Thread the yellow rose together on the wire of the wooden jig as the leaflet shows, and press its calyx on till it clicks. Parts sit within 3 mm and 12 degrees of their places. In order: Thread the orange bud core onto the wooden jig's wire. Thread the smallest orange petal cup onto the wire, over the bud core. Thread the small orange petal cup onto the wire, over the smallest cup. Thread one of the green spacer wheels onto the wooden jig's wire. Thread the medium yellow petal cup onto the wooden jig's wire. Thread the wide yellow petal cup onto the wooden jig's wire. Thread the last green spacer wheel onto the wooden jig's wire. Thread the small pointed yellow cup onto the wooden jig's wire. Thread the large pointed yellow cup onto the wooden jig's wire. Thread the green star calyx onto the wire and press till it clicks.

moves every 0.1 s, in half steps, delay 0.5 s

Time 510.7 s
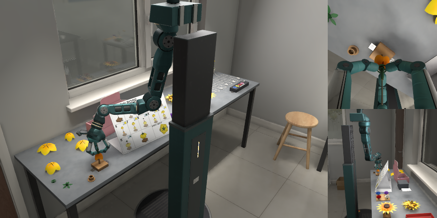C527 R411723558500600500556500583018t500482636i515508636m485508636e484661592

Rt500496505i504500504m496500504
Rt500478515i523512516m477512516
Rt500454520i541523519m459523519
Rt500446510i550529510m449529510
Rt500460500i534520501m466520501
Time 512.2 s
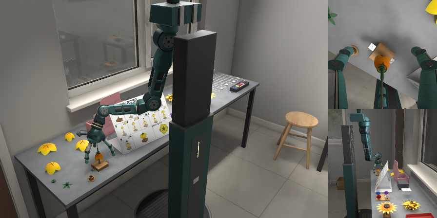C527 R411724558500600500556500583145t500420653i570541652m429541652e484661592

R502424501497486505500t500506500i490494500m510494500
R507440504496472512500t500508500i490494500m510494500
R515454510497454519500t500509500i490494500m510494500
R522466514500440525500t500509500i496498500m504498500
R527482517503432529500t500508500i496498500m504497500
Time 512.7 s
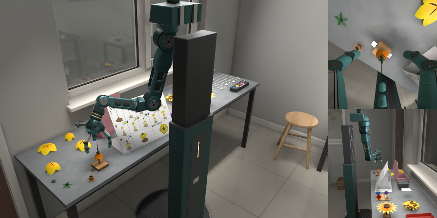C527 R411707558499600500556500583110t500434653i553531653m446531653e484661592

R531496519504430530500t500508500
R529506518508430532500t500503499i494497499m505497499
R527510517512430532500t500517497i477487494m523487494
R525514516519430533500t500504500i501500500m501500500
R525516516520430534500m494503501
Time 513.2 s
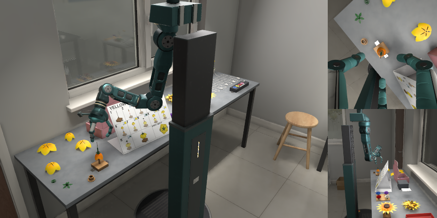C527 R414694560484599496523508597083t500446653i541524653m458524653e486662593

R523516517525430534500
R522516519527432535500
R520518518531432535500i501501500
R521520520535434537500
R520522522539436537500
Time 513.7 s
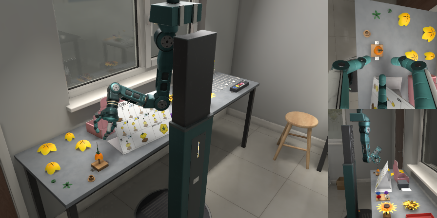C527 R421696564462592489461495592059t500459652i531518651m469518651e497663596

R520526527542438536500
R519530528541444534500
R517532527537454529500
R513528523524468518500
R508522515514484508500
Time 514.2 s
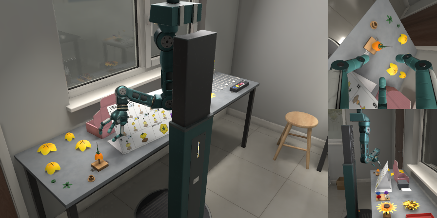C527 R426700569443580483425457550072t500456652i539522652m462522652e507663598

R502514508505496503500
R501508503
R500502500500500500500
R500500500
hold
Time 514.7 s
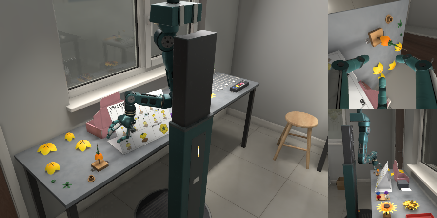C527 R430707576432571479427431502072t500456652i539522652m462522652e520662601

hold
B498500503
B492500513
B484500528
B475499543
B467498556
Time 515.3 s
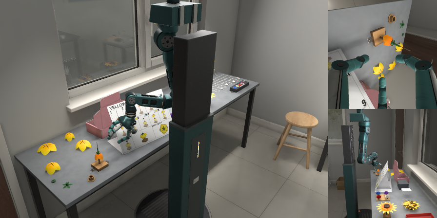C527 R430709576432571480428431501072t500456652i539522652m462522652e521661601

R504498493 B461498566
B457497572
B455497577
B454497579
B455497576
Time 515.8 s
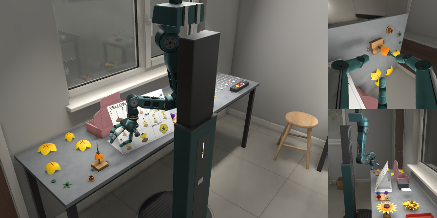C527 R436709564434571474428431495072t500456652i539522652m462522652e523661597

B458497572
B462497564
B469498552
R498500504 B476499538
B485499524
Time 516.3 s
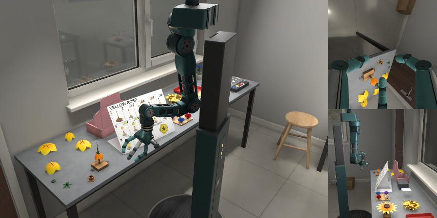C527 R461709529443571458432431476072t500456652i539522652m462522652e536661585

B494499512
R495502503 B504499511
B513500522
R496502500 B523500540
B531501556
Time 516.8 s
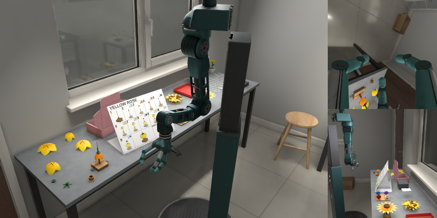C527 R486709509452571448438431463072t500456652i539522652m462522652e549661578

B538502567
R497500499 B542503576
R499500498 B545503578
B544503577
B542503573
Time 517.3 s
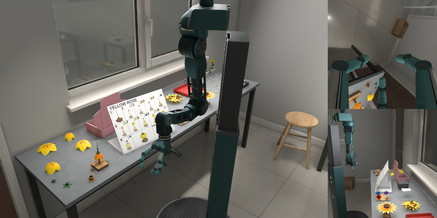C527 R485709505457571444441431459072t500456652i539522652m462522652e545661578

B537502565
B530502553
B521501538
B512501521
R504498502 B506501503
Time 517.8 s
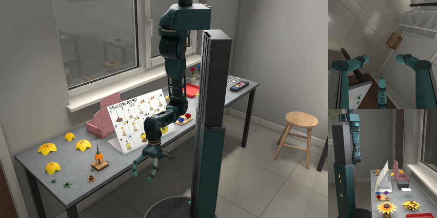C527 R479709491473571435453431445072t500456652i539522652m462522652e520661577

R502498502 B507500487
B513500473
R496500500 B521500461
B528499451
R492502499 B535499439
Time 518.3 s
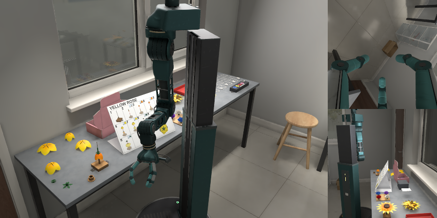C527 R478709483482571432462431438072t500456652i539522652m462522652e504661574

B540498431
R498500502 B544497424
B546497419
B547497418
B547497418
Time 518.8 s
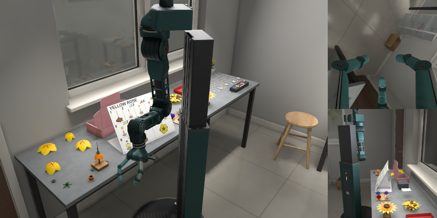C527 R460709487474571434455431444072t500456652i539522652m462522652e498661573

B546497420
B544497423
B540497430
B535498438
B529498450
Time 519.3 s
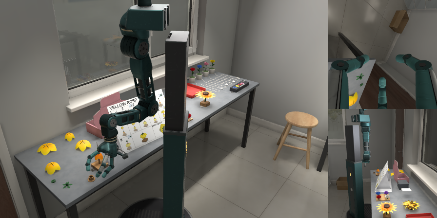C527 R419709503457571444441431458072t500456652i539522652m462522652e480661576

B523499462
B516499474
R503500497 B508499488
hold
R504498496
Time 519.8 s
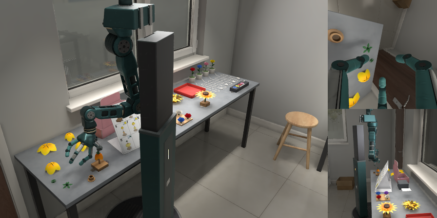C527 R387709527445571456433431474072t500456652i539522652m462522652e464661583

hold
hold
hold
R494498508 B500500500
R490496518503498500500
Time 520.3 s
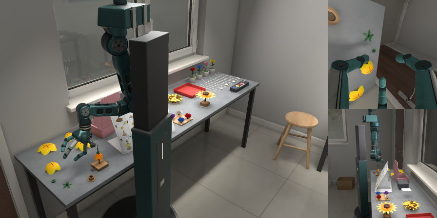C527 R380709535442571460431431478072t500456652i539522652m462522652e459661586

R480498538507494502500
R468504557511490503500
R458512578517486506500
R449516589522482506500
R446518594529478508500
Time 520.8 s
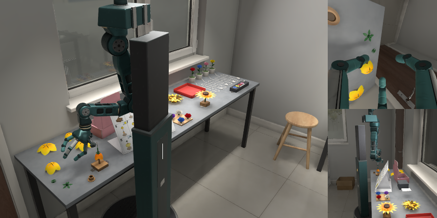C527 R380708535442571459431431478072t500456652i539522652m462522652e459661586

R447520596534474507500
R450520596538472505500
R452520595541470503500
R455520595542468499500
R457520592543466493500
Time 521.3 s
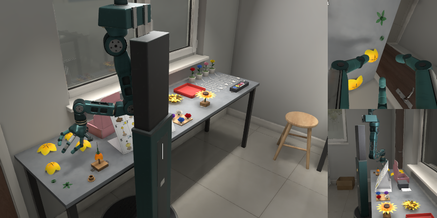C527 R370711553444574462438432461072t500456652i539522652m462522652e457662580

R463518589543464490500
R467518588540464487500
R472518587537464484500
R475518587533464480500
R479518586530464477500
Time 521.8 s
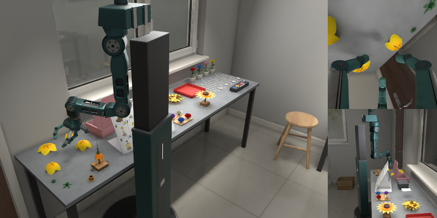C527 R358716577451583473455450426072t500456652i539522652m462522652e446663577

R482518586528464474500
R484520589521464472500
R484520589518466472500
R489520582512472475500
R489520570509478480500
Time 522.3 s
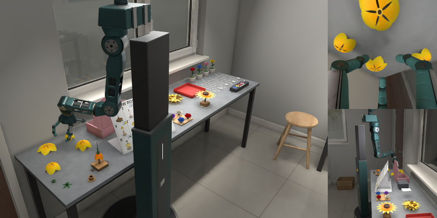C527 R352721600470595488478481404072t500456652i539522652m462522652e431663579

R493516548505486487500
R496512528503492492500
R500508511
R498504504
hold
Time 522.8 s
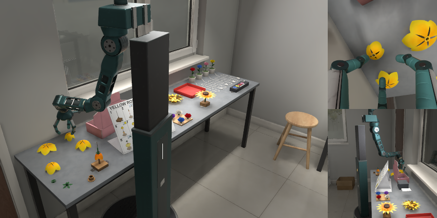C527 R349727622495600498505498400072t500456652i539522652m462522652e415659585

hold
hold
R503506500
R503516500501500501500
R504528502
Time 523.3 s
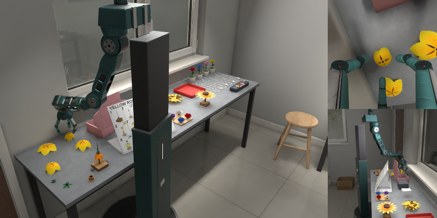C527 R348729628500600500510500400072t500456652i539522652m462522652e410656589

R503536500
R501536501
R500532500
R499524501
R500518500
R500510500
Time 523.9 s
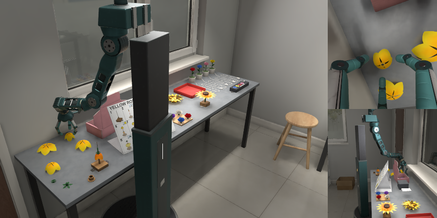C527 R348733628500600500510500400072t500456652i539522652m462522652e410656589

hold
hold
Rt500503500i498499500m502499500
Rt500505500i496498500m504498500
Rt500505500i496498500
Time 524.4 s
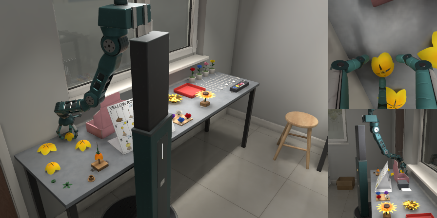C527 R349740628500600500510500400072t500456652i539522652m462522652e407655590

Rt500505500i496498500m504498500
Rt500505500i496498500m504498500
Rt500505500i496498500m504498500
Rt500505500i496498500m504498500
Rt500505500i496498500m504498500
Rt500500499i499499500m499500500
Rt500503499i496498499m504498499
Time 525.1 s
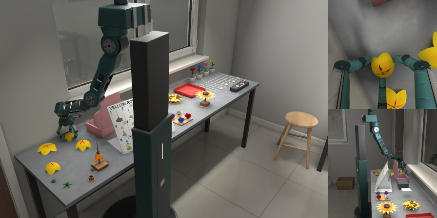C527 R348740628500600500510500400063t500461653i535520652m465520652e406655590

Rt500507498i492495498m509495498
Ri492495497m509495497
hold
hold
R500488500i493496498
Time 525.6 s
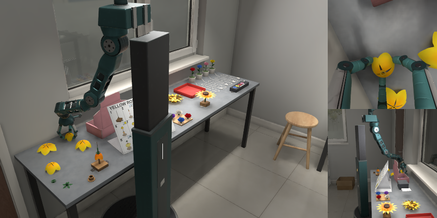C527 R348740628500600500510500400055t500466652i531518653m468518652e407655590

R500474497m507496498
R506454489500498500500
R518440475500496500500
R533428456500490500500
R546426438500484500500
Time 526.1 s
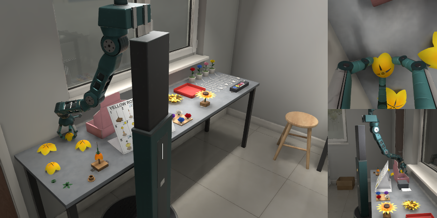C527 R349740628500600500510500400051t500467652i530517652m470517652e407655590

R555430427499476499500
R556438423499470499500
R556446423499466499500
R556450423500466500500
R555454424499464499500
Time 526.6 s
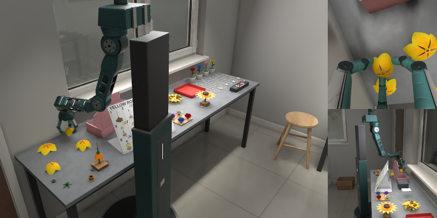C527 R353726622499600501514501401050t500468652i529517652m470517652e416659586

R556458425499462499500
R558460427499462499500
R559462428499462499500m507495498
R560466427499462499500
R563468427499464499500
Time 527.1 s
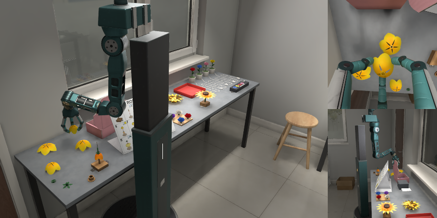C527 R367711603499600501540501408050t500468652i528516652m470517652e437663578

R570472426499466499500
R575476425499466499500i496498499m506495498
R580482422499470499500m506495498
R585488423497476497500t500505498m506495498
R580496430497482497500m506495498
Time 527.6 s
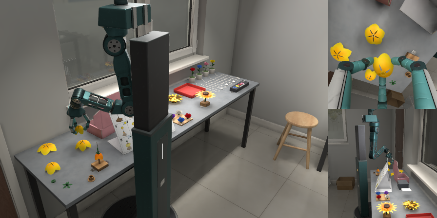C527 R382701584499600501568501427049t500468652i528516651m470517652e455662578

R567502443499488499500m506495498
R547506459m506494498
R528508477m506494498
R513506488499500499500m506494498
R506504495i496498499m506494498
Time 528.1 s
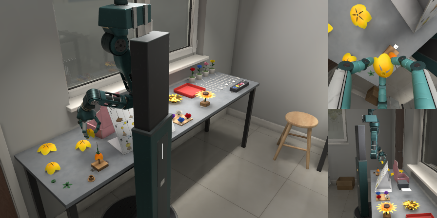C527 R402696565500600501584501446049t500469652i528516651m471517652e465659594

Rm506494498
Rm506494498
Rm506494498
Rm506494498
R499502499m506494498
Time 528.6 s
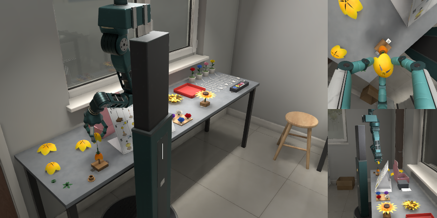C527 R411697558500600500586500450048t500469652i528516651m471517652e458658604

R500508500m506494498
R500520500m506494498
R501536501m506494498
R501548501m506494498
R501544501m506494498
R500536500m506494498
R500526500m506494498
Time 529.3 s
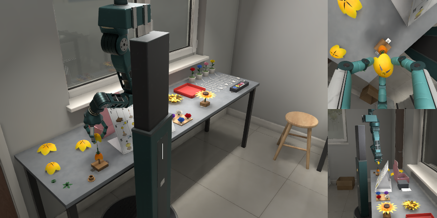C527 R411697558500600500586500450048t500469652i528516651m471517652e458658604

R500522500m506494498
R500516500m506494498
R500514500m506493498
R500508500m506493498
R500504500t500505499i497499500m506493498
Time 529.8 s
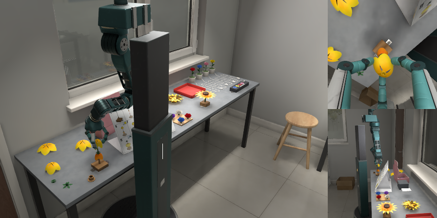C527 R411707558500600500587500450048t500469652i528516651m471517652e459657606

Rm506493498
Rm505493498
Rm505494498
R500508500i497498499m505494498
R499518501m505493498
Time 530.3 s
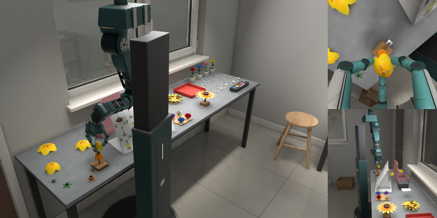C527 R411712558500600500586500450048t500469652i528516651m471517652e459657606

R499528501m505493498
R501534501m505493498
R500534500m505493498
R500532500m505493498
R500532500m504494498
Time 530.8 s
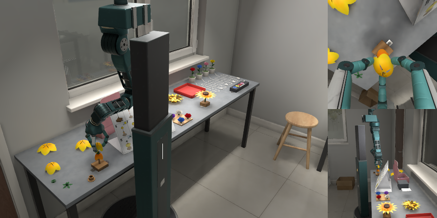C527 R411712558500600500586500450048t500469652i528516652m471516652e459657606

R500538500m505494498
R500528500m505494498
R500518500t500504499i496498499m504495499
R500508500t500501500i499499500m501498500
Rt500499500i501500500m499500500
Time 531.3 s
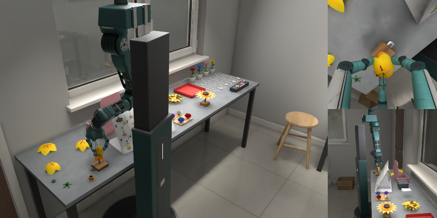C527 R411719558500600500586500450048t500469652i529517652m472516651e459657606

R500502500t500498500i501501500m499501500
Rt500498500i502501500m498501500
Rt500497500i502501500m498501500
Rt500494500i505503500m495503500
Rt500494500
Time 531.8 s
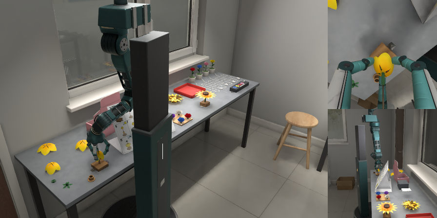C527 R411726558500600500586500450049t500469652i529517652m471517652e459657605

Ri502501500
Rt500498500
hold
hold
R500488500t500494500i505503500m495503500
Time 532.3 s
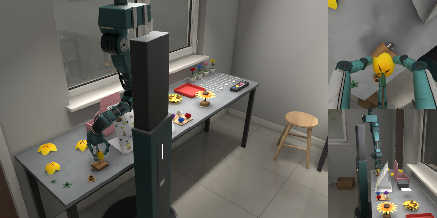C527 R411726558500600500586500450057t500464652i533519652m468518652e459657605

R500474500t500488500i510506500m490506501
R500450500t500486500i512507500m488507501
R500430500
R500412500
R500408500500500500500
R496418501498500504500
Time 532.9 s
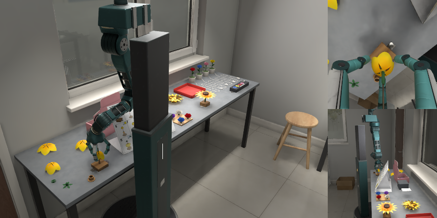C527 R411724558500600500586500450070t500456652i537521652m463522652e459657605

R487434501496500507500
R472456499494498511500
R452474498494498517500
R432498498494496522500
R415516494492492527500
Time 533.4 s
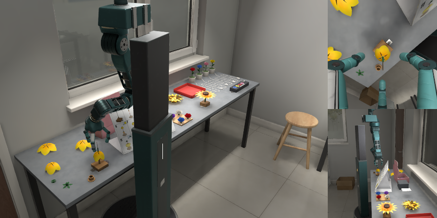C527 R411705558500600500586500450093t500445652i547527652m453527653e459657606

R405532493493490528500
R400542493496488525500
R398550491501486518500
R401554488504486507500
R403560487507486496500
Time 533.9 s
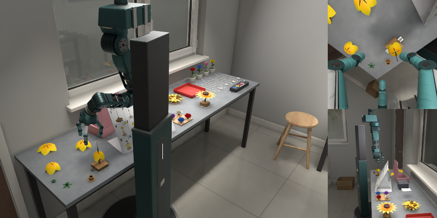C527 R399698558486599494587509452093t500445652i547527652m452527653e462657603

R404562486509486486500
R407564486511488479500
R413560486511492473500
R423554488511494473500
R434546488506496478500
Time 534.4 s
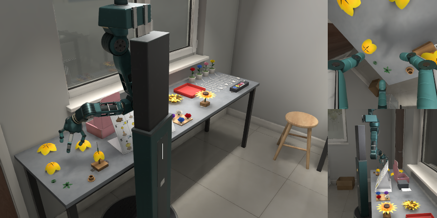C527 R374709555474596491590521462093t500445652i547527652m452527653e462660590

R456534492505498485500
R475520496
R489510497501500499500
R496504498500500500500
hold
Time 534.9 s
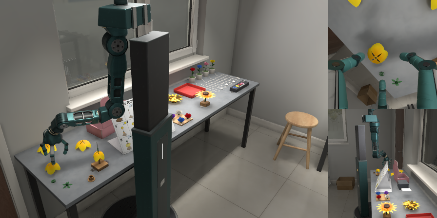C527 R353725552494600499596505471093t500445652i547527652m452527653e436663574

hold
R499508501
R499516501
R501530501
R500538500500498500500
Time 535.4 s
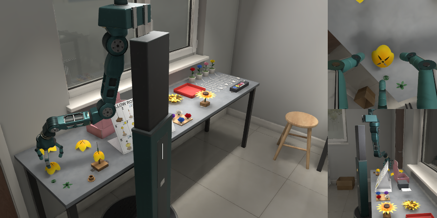C527 R348729551500600500596500471093t500445652i547527652m452527653e425661570

R500540500
R500534500
R500526500
R500516500
R500508500
hold
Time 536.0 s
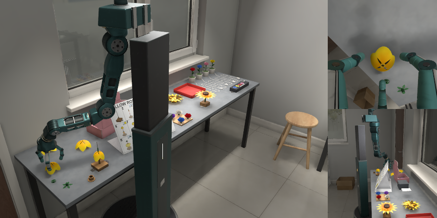C527 R347734551500600500596500472093t500445652i547527652m452527653e424661570

hold
Rt500503500i498499500m502499500
Rt500506500i496497500m504498500
hold
Rt500505500i496497500m504498500
